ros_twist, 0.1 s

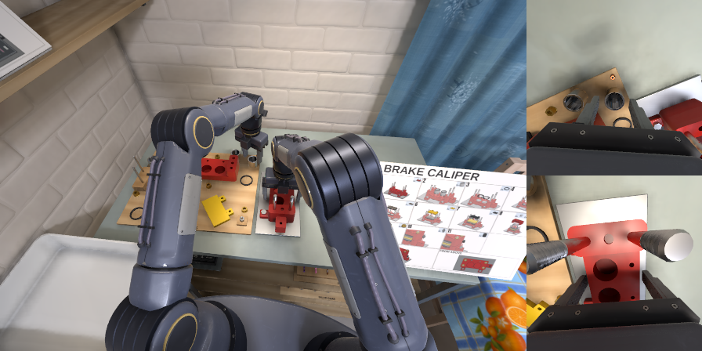R 496 45 854, 0 0 -100, 12 -99 0, 100. L 639 180 872, 0 0 -100, -38 -93 0, 54. Base. Head 12 50. Camera 49 17 1502, 62 13 -77, 20 -98 0

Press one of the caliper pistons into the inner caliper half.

right_twist: {linear: {x: 0.000, y: 0.000, z: 0.000}, angular: {x: 0.00, y: 0.00, z: 0.00}}
right_gripper: {position: 0.100}
left_twist: {linear: {x: 0.000, y: 0.000, z: 0.000}, angular: {x: 0.00, y: 0.00, z: 0.00}}
left_gripper: {position: 0.054}
cmd_vel: {linear: {x: 0.000, y: 0.000}, angular: {z: 0.00}}
head: {pan: 0.00, tilt: 0.00}
